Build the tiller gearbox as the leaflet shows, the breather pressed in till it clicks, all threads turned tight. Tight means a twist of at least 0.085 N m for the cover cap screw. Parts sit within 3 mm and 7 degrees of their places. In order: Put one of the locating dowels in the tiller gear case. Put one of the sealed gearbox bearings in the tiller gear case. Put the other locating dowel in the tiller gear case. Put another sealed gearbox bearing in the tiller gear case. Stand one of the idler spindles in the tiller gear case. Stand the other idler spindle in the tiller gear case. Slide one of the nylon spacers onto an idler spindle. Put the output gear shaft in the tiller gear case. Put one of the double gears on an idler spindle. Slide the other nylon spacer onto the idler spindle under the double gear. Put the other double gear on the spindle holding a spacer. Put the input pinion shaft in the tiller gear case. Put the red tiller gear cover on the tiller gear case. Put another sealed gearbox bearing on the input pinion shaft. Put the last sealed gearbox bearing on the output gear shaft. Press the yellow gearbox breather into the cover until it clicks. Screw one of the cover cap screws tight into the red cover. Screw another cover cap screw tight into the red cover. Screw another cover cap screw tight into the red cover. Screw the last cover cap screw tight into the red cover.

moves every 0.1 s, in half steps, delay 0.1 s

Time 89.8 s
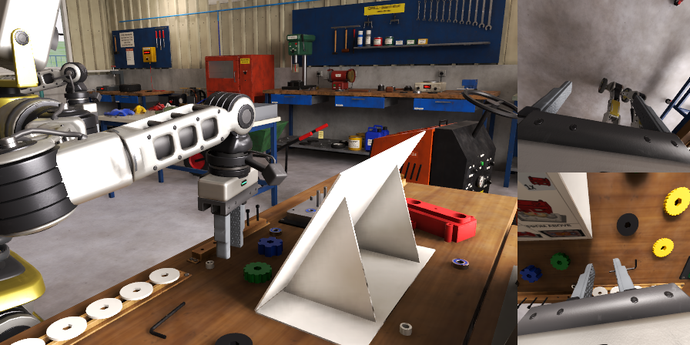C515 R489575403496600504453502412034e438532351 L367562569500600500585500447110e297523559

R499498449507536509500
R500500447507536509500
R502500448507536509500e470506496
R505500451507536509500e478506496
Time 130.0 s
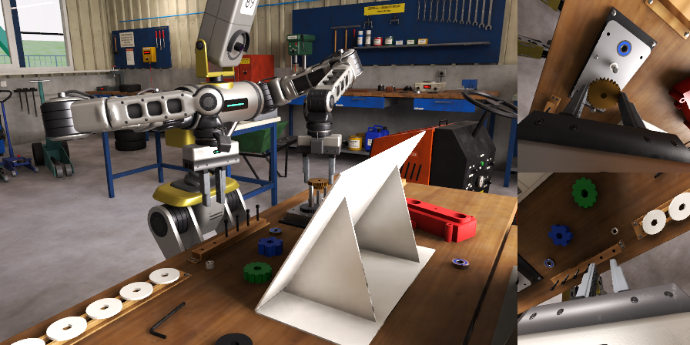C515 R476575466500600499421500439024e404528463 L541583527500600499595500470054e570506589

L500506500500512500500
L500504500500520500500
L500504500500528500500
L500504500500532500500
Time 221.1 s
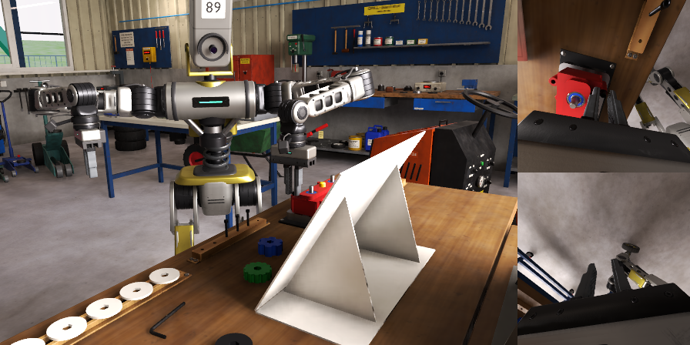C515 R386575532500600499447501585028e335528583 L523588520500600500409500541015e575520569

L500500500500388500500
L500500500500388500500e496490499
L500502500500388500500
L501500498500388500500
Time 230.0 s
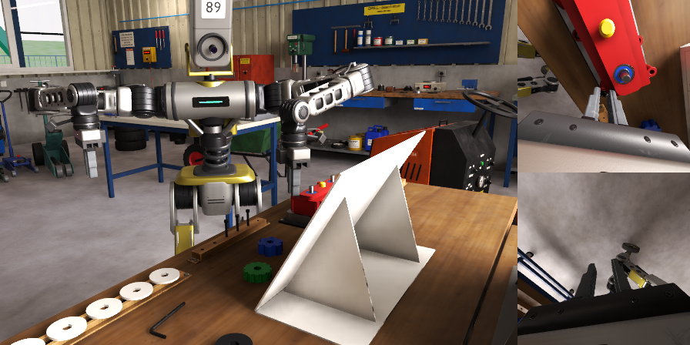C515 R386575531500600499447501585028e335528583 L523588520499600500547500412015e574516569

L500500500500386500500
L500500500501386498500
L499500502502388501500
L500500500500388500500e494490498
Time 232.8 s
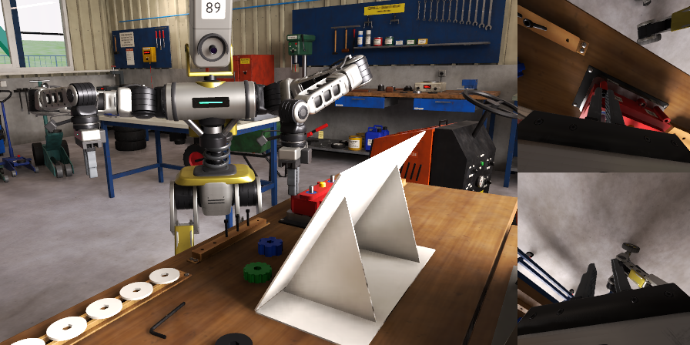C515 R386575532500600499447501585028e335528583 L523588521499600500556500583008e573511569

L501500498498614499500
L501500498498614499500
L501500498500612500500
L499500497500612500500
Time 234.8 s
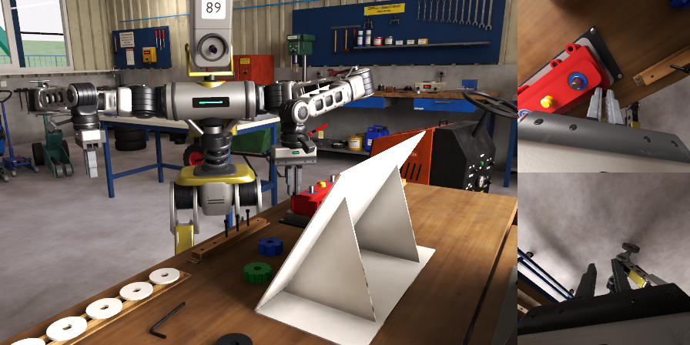C515 R386575532500600499447501585028e335528583 L523588520500600500400500507008e575520569

L500498500500612500500
L500498500500588500500
L500498500500544500500
hold
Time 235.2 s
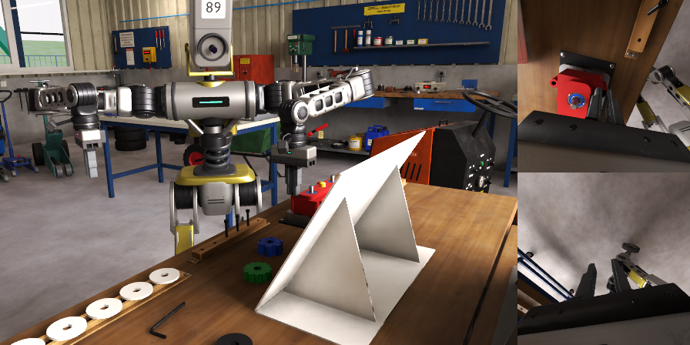C515 R386575531500600499447501585028e335528583 L523588520500600500422500562008e575520569

hold
L500498500500500500510
L500498500500500500507
hold
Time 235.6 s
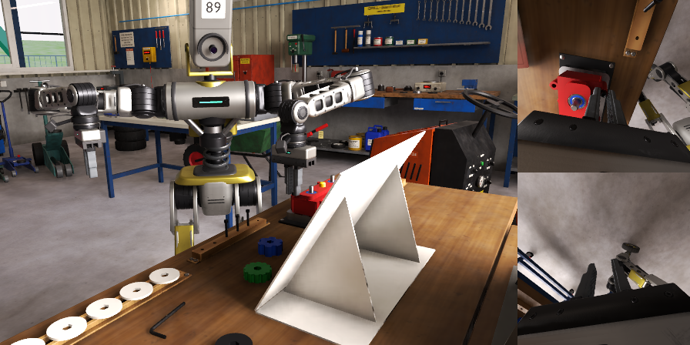C515 R386575532500600499447501585028e335528583 L523588520500600500422500563015e575520569

hold
L500500500500492500500
L500500500500452500500
L500500500500412500500
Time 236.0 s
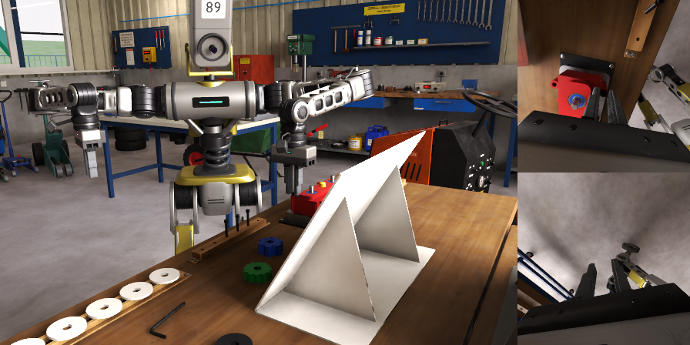C515 R386575532500600499447501585028e335528583 L523588520500600500414500551015e575520569

L500502500500392500500e501494503
L500502500500388500500
L500500500502386501500e496488499
L500500500502386501500
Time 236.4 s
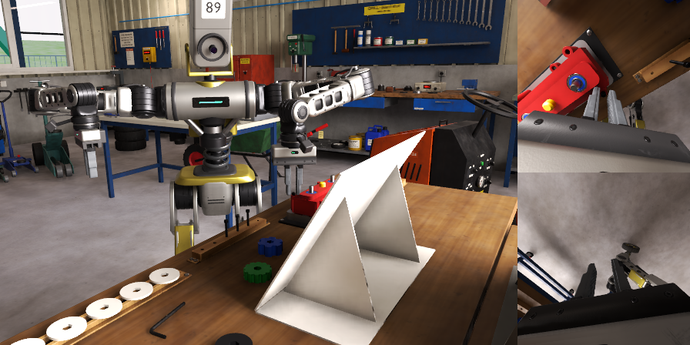C515 R386575532500600499447501585028e335528583 L523588520500600500404500472015e575518569

L500498500500388500500
L500500500500388500500
L500500500500388500500
L500500500500386500500e499490502
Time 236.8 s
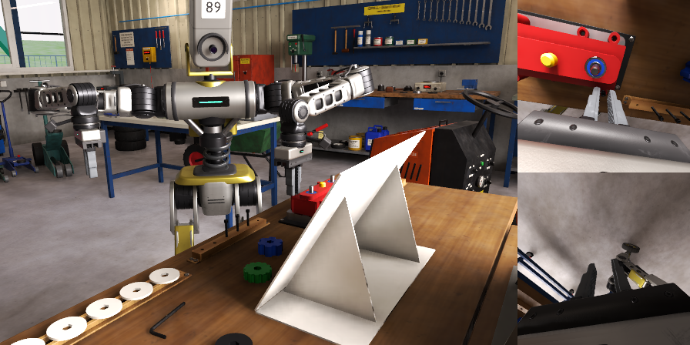C515 R386575532500600499447501585028e335528583 L523588520499600500456500410015e575518569

L500500500500386500500
L500500500500388500500
L500500500500388500500e496492499
L500500500500388500500
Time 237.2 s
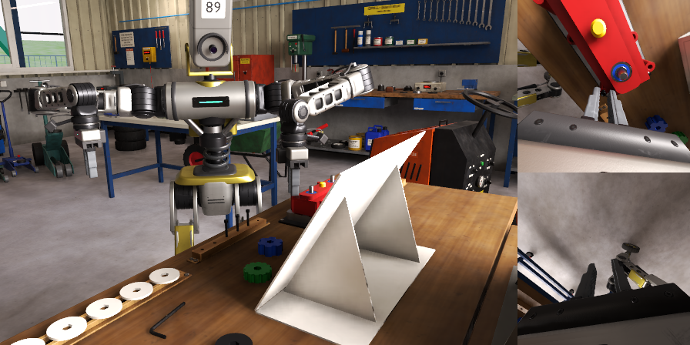C515 R386575532500600499447501585028e335528583 L523588520500600500538500407015e574516569

L499500502502388501500
L500500500502386501500e496490499
L500500500500386500500
L498500499500388500500
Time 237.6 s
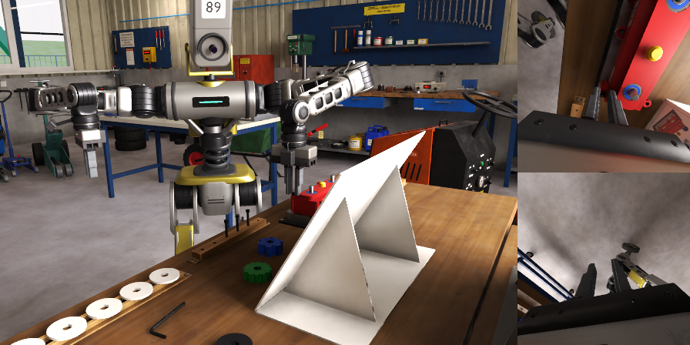C515 R386575531500600499447501585028e335528583 L523588520499600500594501466015e574514569

L500500500500388500500
L500500500500386500500e496488501
L500500500502388501500
L500500500502388501500
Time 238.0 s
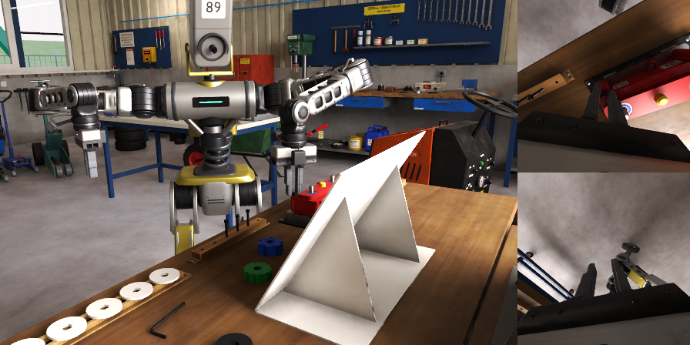C515 R386575532500600500447501585028e335528583 L523588520499600500588501547015e573512569

L500500500501388498500e494488498
L500500500501386498500
L500498500500386500500
L500500500500388500500e496486501
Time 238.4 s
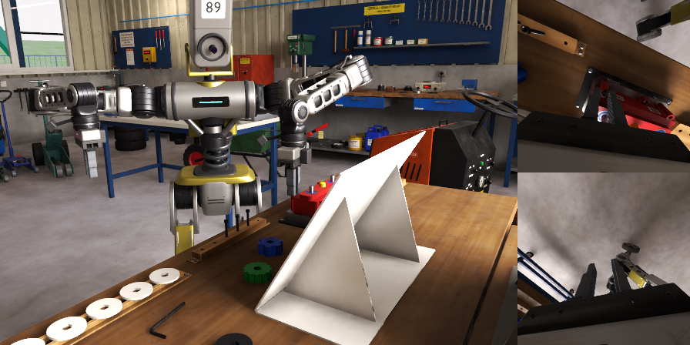C515 R386575531500600499447501585028e335528583 L523588520500600500524500597015e572510569

L500500500502388501500
L500500500502394501500
L500500500500434500500
L500500500500476500500
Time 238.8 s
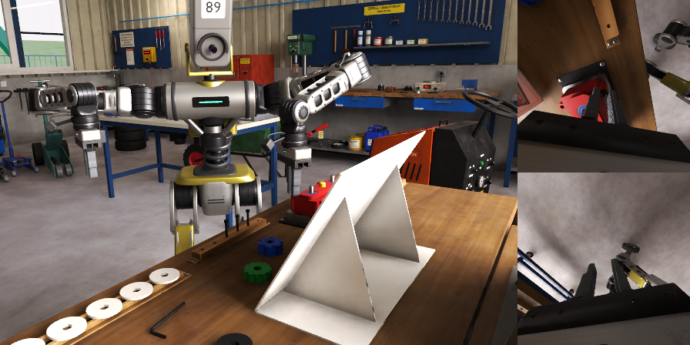C515 R386575531500600499447501585028e335528583 L523588520500600500456500590015e571508569

hold
L500500500500500500485
hold
hold
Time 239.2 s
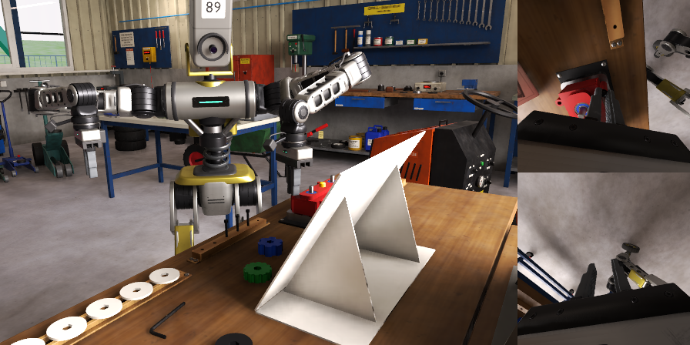C515 R386575532500600499447501585028e335528583 L523588520499600500455500589009e571508569

hold
L500500500500508500500
L500500500500546500500
L500500500500588500500e502504501
L501500498500608500500
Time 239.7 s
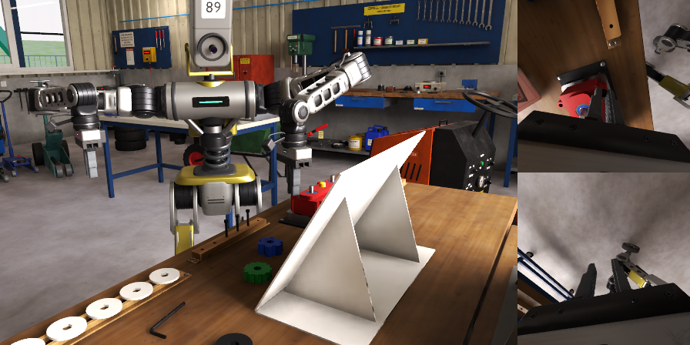C515 R386575532500600499447501585028e335528583 L523588520500600500476500597009e572509569

L501500498498612499500
L501500498497614501500
L501500498499614502500e504508501
L501500498498612499500
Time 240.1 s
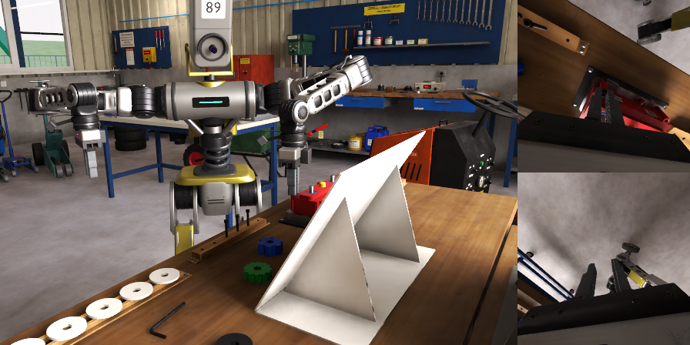C515 R386575532500600499447501585028e335528583 L523588521499600501556500583009e573511569

L501500498498612499500
L501500498497612501500
L499500497499612502500e504506501
L499500497498614499500
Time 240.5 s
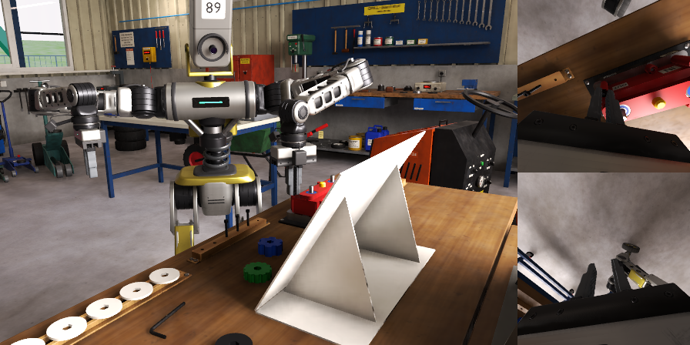C515 R386575532500600499447501585028e335528583 L523588521499600500599500515009e573513569

L499500497498614499500
L499500497499612502500
L499500497499612502500e502504501
L499500497499612502500
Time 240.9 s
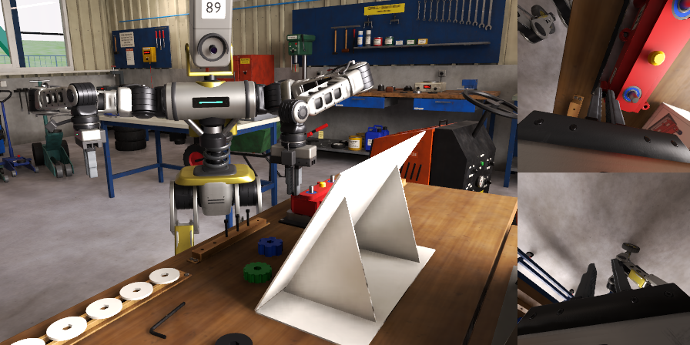C515 R386575532500600499447501585028e335528583 L524588521500600501577501436009e574515569

L499500497497614501500
L499500497497614501500
L499500497499612502500e502504501
L498500499500612500500
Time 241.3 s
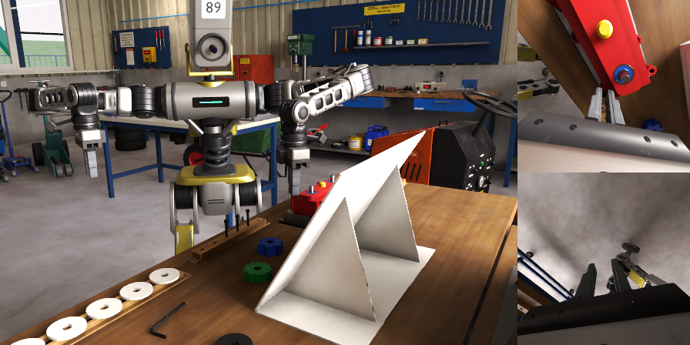C515 R386575532500600499447501585028e335528583 L524588521500600500504500400009e575517569

L498500499498614499500
L498500499497614501500
L498500499499612502500e502506501
L498500499500612500500
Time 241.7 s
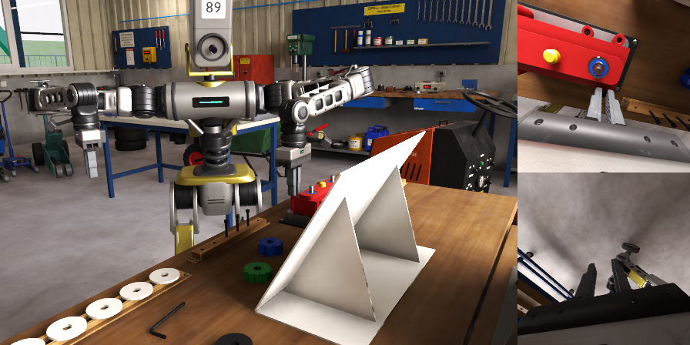C515 R386575532500600499447501585028e335528583 L524588520500600500429500430009e575518569

L498500499500612500500
L498500499500614500500e502504501
L498500499500614500500
L500500500499612502500e500502500
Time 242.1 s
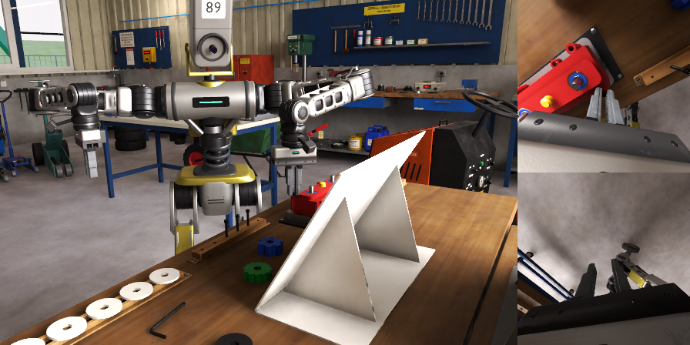C515 R386575532500600499447501585028e335528583 L523588520500600500400500506009e575519569

L500500500499604502500
L500500500500566500500
L500500500500526500500
hold
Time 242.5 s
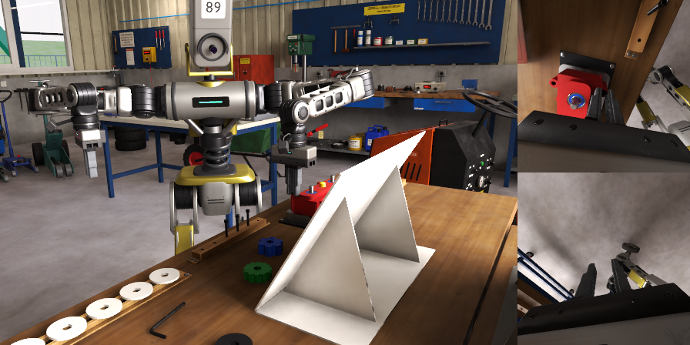C515 R386575532500600499447501585028e335528583 L523588520499600500421499562009e575520569

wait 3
L500502500
hold
hold
L500502500500500500510
L500502500500500500506
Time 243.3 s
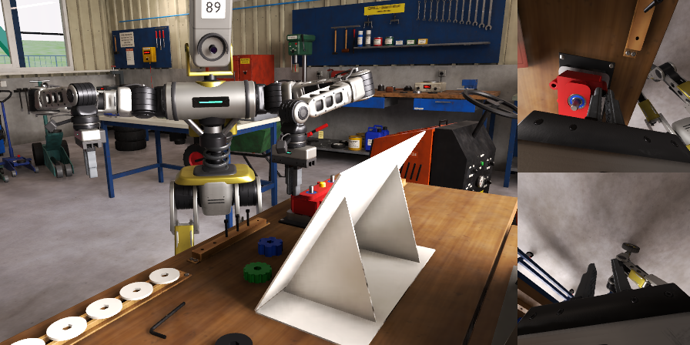C515 R386575532500600499447501585028e335528583 L523588520499600500422499562019e575520569

hold
hold
L500500500500474500500
L500500500500430500500
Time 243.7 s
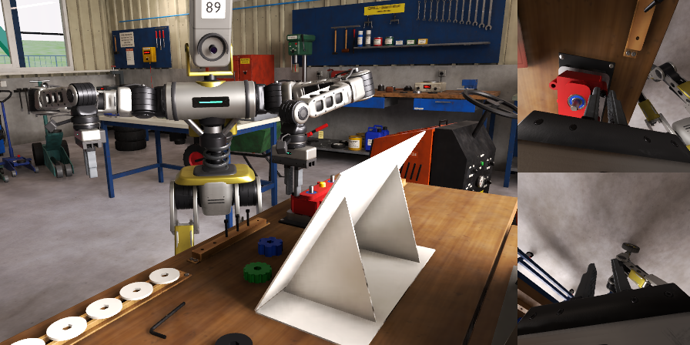C515 R386575532500600499447501585028e335528583 L523588520499600500417499556015e575520569

L500500500500398500500e496490499
L500500500500388500500
L498498499500388500500
L500500500500388500500
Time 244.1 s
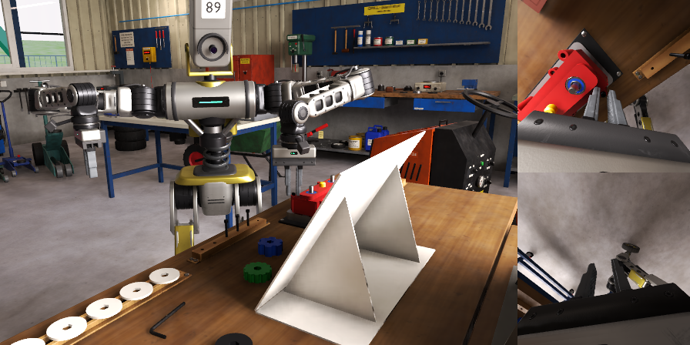C515 R386575532500600499447501585028e335528583 L523588520499600500402499482015e575519569

L500500500500388500500e496490499
L500500500502386501500
L500500500502386501500
L500502500500388500500
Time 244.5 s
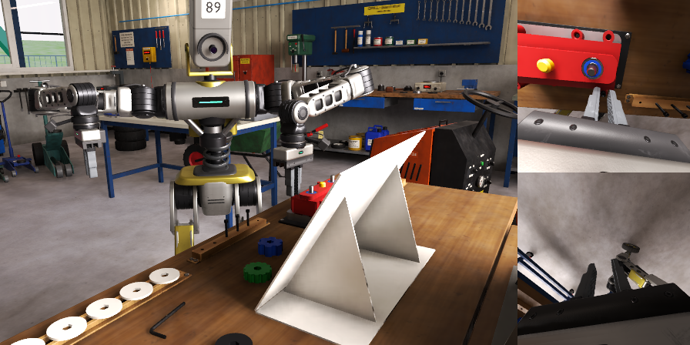C515 R386575532500600499447501585028e335528583 L523588520499600500448500415015e575518569

L500500500500388500500e496492499
L500500500500388500500
L500500500500388500500
L500500500500386500500
